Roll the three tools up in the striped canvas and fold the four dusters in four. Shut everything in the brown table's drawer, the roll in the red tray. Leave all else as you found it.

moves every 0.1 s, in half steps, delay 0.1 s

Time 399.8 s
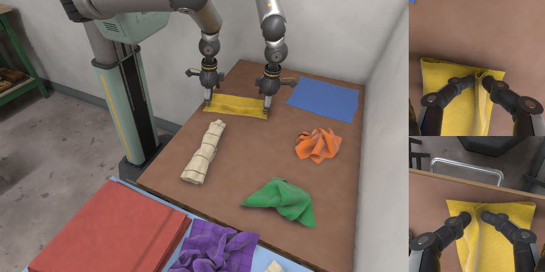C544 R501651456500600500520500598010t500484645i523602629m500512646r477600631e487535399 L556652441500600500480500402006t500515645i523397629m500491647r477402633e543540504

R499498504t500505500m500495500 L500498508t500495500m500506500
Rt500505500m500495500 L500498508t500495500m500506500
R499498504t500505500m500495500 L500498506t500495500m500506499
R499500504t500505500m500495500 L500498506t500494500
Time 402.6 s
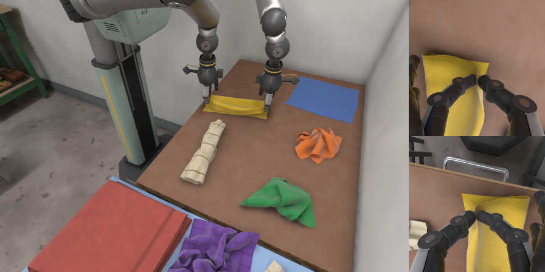C544 R500644451501600500520499598000t500490646i523577645m500507648r477579645e483530393 L555645436500600500480500402000t500510646i523422645m500494649r477416642e541537501

L498498501
Lr500503501
Lr500504502
hold
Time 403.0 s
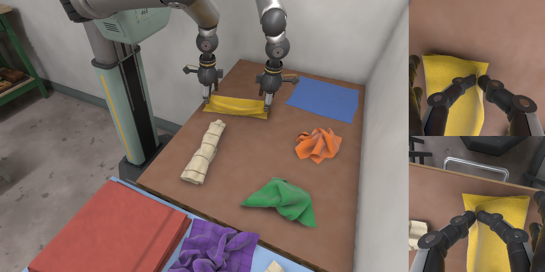C544 R500644451501600500520499598000t500490646i523577645m500507648r477578645e483530393 L555645436500600500480500402000t500510646i523422645m500494649r477419644e541537501

hold
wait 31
Rt500512495i500501500m500483492 Lt500491496i500499500m500518491r500499499
Rt500504497i500508496m500492495r500507497 Lt500497497i500492496m500509494r500492496
Rt500492498i500514492m500508498r500517491 Lt500509499i500482489m500492497r500486492
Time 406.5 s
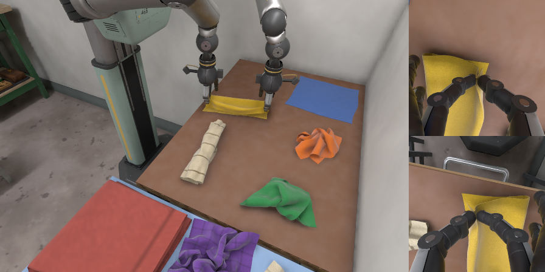C544 R500644451501600500520499598000t500490646i523578645m500507648r477578645e483530393 L555645436500600500480500402000t500510645i523422645m500494649r477422645e541537501

Rt500484499i500518489m500517499r500515491 Lt500516500i500482489m500482498r500482489
Rt500483500i500515491m500519500r500513491 Lt500517500i500485490m500480499r500484489
Ri500511493 Lt500512500i500489491m500485500r500487490
Rt500494500i500508494m500506500r500507495 Lt500506500m500494500
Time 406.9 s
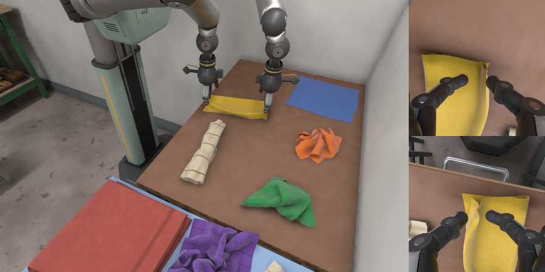C544 R500644451501600500520499598027t500477645i523597634m500522647r477593637e483530393 L555645436500600500480500402027t500523645i523403634m500478647r477404634e541537501

Rr500505496 Lt500502500i500496496
hold
Rr500506495
hold
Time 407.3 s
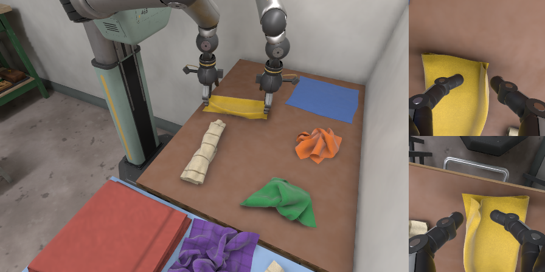C544 R500644451501600500520499598034t500473645i523602629m500525647r477598633e483530393 L555645436500600500480500402034t500527645i523398629m500475646r477398629e541537501

hold
hold
R500496500 L499496502
R500494500 L499494502
R499490502e499488502 L498490501
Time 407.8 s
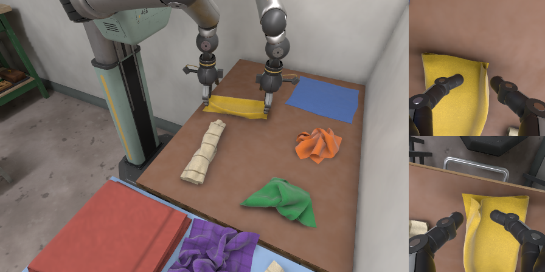C544 R500644451501600500520499598034t500473645i523603629m500525647r477602629e483530393 L555645436500600500480500402034t500527645i523398629m500475646r477398629e541537501

R499486502 L498484501
R498480501 L498480501
R498476501 L498476501
R498474501 L496474501
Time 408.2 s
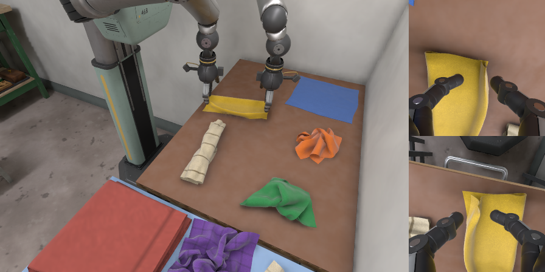C544 R500641451501600500520499598034t500473645i523603629m500525647r477602629e482527393 L555642436500600500480500402034t500527645i523398629m500475646r477398629e541535502

R498476501 L499474502
R499484502 L499484502
hold
hold
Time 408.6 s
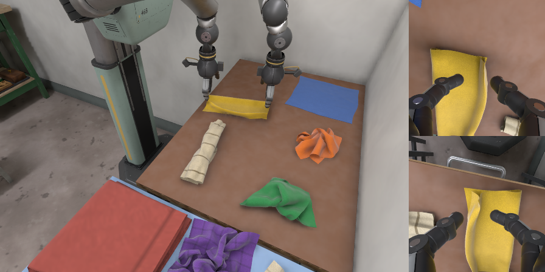C544 R500637451501600500520499598034t500473645i523603629m500525647r477602629e481524392 L555638436500600500480500402034t500527645i523398629m500475646r477398629e541533502

R498500501
hold
R498500501500502500500 L498500501
R498508501 L498508499500502500500
R501518502500502500500 L495518497
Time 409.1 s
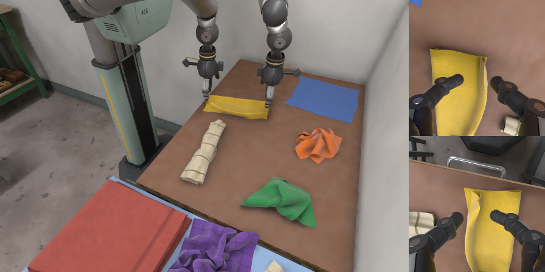C544 R500637451501600500520499598034t500473645i523603629m500525647r477602629e481524392 L555638436500600500480500402034t500527645i523398629m500475646r477398629e540533502

R501528502500504500500 L495530495500504500500
R501534502498506501500 L496536493500506500500
R501538502498506501500 L494540491500506500500
R501536504500506500500 L494538491498506501500
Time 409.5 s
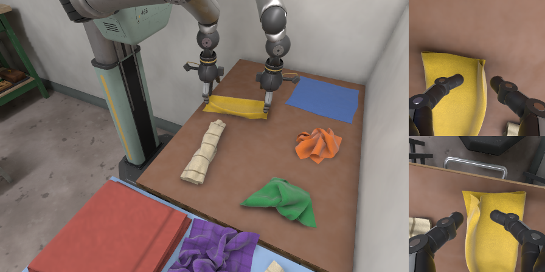C544 R500643451500600500523500597034t500473645i523603629m500525647r477602629e483529393 L554644435499600500477500403034t500527645i523398629m500475646r477398629e540537500

R499528502e507520504 L494530493498506499500
R498520501499502498500 L497520497499504498500
R499510502 L496508499
hold
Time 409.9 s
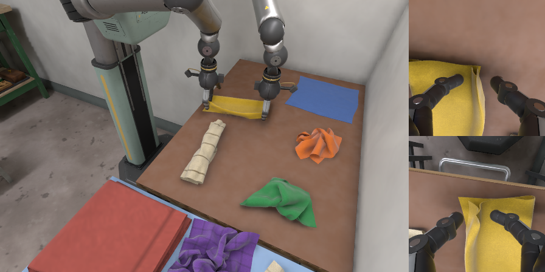C544 R501649451500600500526500596034t500473645i523603629m500525647r477602629e485533395 L553651433500600499473499404034t500527645i523398629m500475646r477398629e539541497

hold
R498498501
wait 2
L501498502
hold
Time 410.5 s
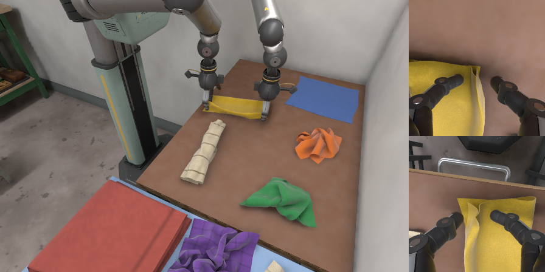C544 R500650451501600500527500596034t500473645i523603629m500525647r477602629e485534395 L553652433500600500473499404034t500527645i523398629m500475646r477398629e539542497

L499498502
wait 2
Rt500503500m500498500 Lt500498500m500502500
Rt500505500m500495500 Lt500495500m500505500
Rt500505500
Rt500505500m500495500 Lt500495500m500505500
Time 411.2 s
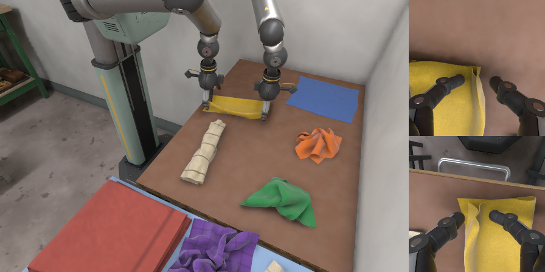C544 R500650451501600500526500596029t500476645i523603629m500523647r477602629e485534395 L553652433500600500473499404029t500524645i523398629m500478646r477398629e539541497

Rt500505500m500495500 Lt500495500m500505500
Rt500505500m500495500 Lt500495500m500505500
Rt500505500m500495500 Lt500495500m500505500
Rt500505500m500495500 Lt500495500m500505500
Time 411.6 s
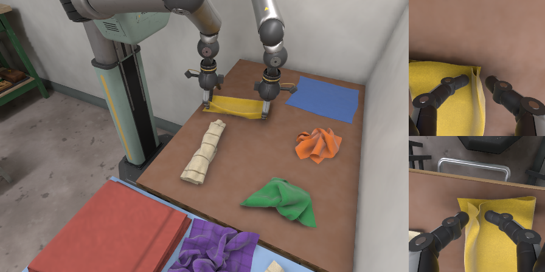C544 R500650451501600500526500596018t500481645i523603629m500517647r477602629e485534395 L553652433500600500473499404018t500519645i523398629m500483646r477398629e539541497

Rt500505500m500495500 Lt500495500m500505500
Rt500505500m500495500 Lt500495500m500505500
Rt500505500m500495500 Lt500495500m500505500
Rt500505500m500495500 Lt500495500m500505500
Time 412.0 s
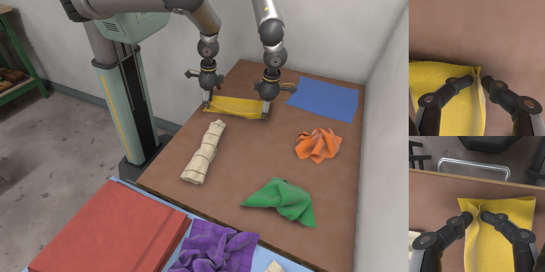C544 R500650451501600500526500596007t500486645i523603629m500512647r477602629e485534395 L553652433500600500473499404008t500514645i523398629m500489647r477398629e539541497

Rt500505500m500495500 Lt500495500m500505500
Rt500505500m500495500 Lt500495500m500505500
Rt500506500m500494500 Lt500495500m500505500
Rt500507499m500493499 Lt500494500m500506500
Rt500503499m500496498 Lt500493499m500508499
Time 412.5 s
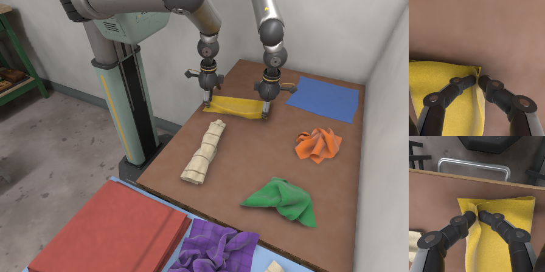C544 R500650451501600500526500596001t500490646i523603629m500509648r477602629e485534395 L553652433500600500473499404001t500510646i523398629m500492648r477398629e539541497

Rt500507497i500499501m500489495r500499500 Lt500495498i500500501m500508497
Rt500511495i500497503m500484493r500497503 Lt500491496i500502502m500514494r500502502
Rt500513494i500493506m500481491r500494505 Lt500487494i500506505m500519490r500505504
Ri500493506r500494505 Li500506505m500520490r500506505
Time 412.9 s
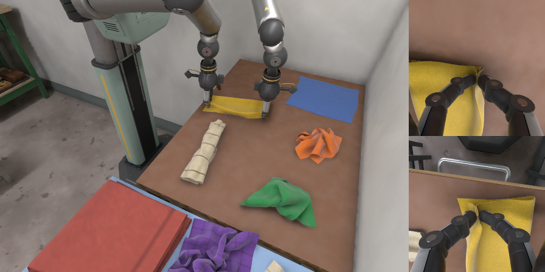C544 R500650451501600500526500596000t500491646i523601631m500509648r477601631e485534395 L553652433500600500473499404000t500509646i523398630m500492649r477399630e539541497

Ri500493506r500494505 Li500506505r500506505
Ri500493505r500494505 Li500506505m500519491r500506505
Ri500494504r500493505 Li500507505r500507505
Ri500495503r500493505 Li500507505r500507504
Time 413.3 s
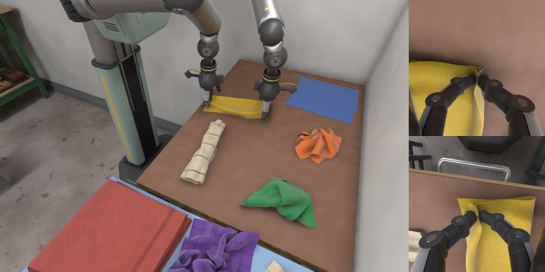C544 R500650451501600500526500596000t500491646i523592638m500509648r477594636e485534395 L553652433500600500473499404000t500509646i523405636m500492649r477406636e539541497

Ri500494503r500496503 Li500507504r500507504
Ri500494504r500496502 Li500507504r500507504
Ri500494504r500498501 Li500507504r500507504
Ri500494503r500499500 Li500507504r500507504
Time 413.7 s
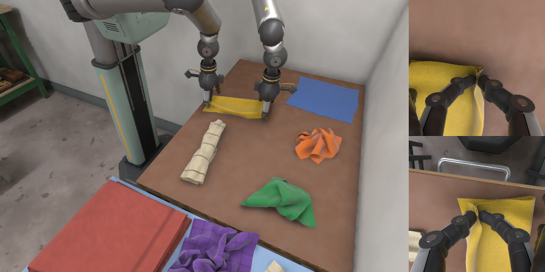C544 R500650451501600500526500596000t500491646i523586642m500509648r477587641e485534395 L553652433500600500473499404000t500509646i523414641m500492649r477414641e539541497

Ri500498501r500497502 Li500507503r500506503
Rr500496502 Lr500505503
Ri500499500 Li500503501
Li500501501
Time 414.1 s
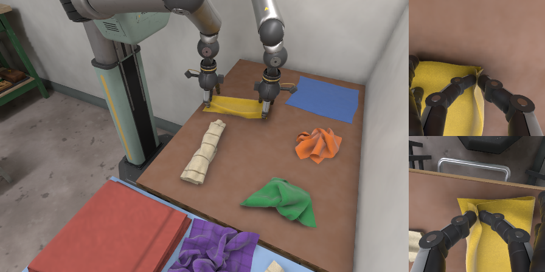C544 R500650451501600500526500596000t500491646i523583643m500509648r477584643e485534395 L553652433500600500473499404000t500509646i523421645m500492649r477421644e539541497

Rr500498501
Ri500497501r500497501
hold
Rr500497501
R499496502r500497501 L499496504
R502482508502502499500 L502482508
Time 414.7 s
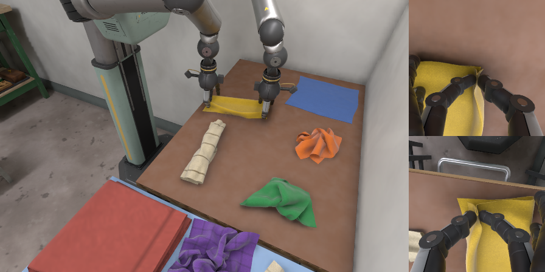C544 R500650451501600500527500596000t500491646i523578645m500509648r477579644e485534395 L553652433500600500473500404000t500509646i523422645m500492649r477422645e539541497

R505466513502504499500 L505464513502502499500
R510448522502504499500 L510444522504504499500
R514434529504504499500 L513432528504506499500
R515428535506506498500e491456506 L514428531506506498500
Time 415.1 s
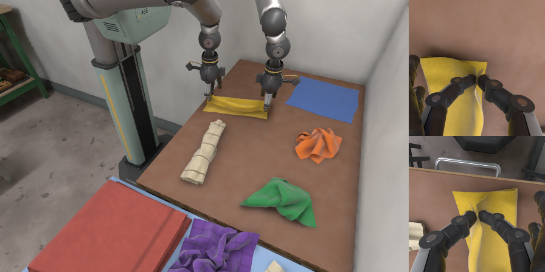C544 R502641455501600502529498596000t500491646i523578645m500509648r477578645e484530395 L555643436500600501471501404000t500509646i523422645m500492649r477422645e540536500

R517430535506506498500 L515428533506504498500
R518434537504506499500 L517430533506504498500
R520434538504506499500 L517432535506506498500
R521434540505506497500 L517434535506506498500
